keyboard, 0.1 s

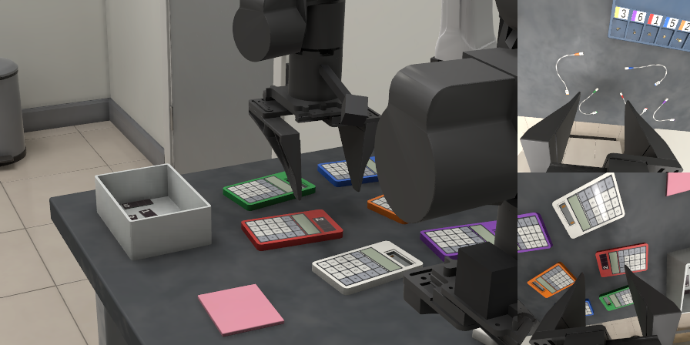R 80 377 854, 0 100 0, -94 0 -35, 67. L 200 322 420, 2 100 -1, 39 -2 -92, 75. Camera 434, 1 39 92, 100 -1 0

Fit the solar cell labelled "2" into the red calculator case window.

R> a4 r18 s3 k1 j1 z8
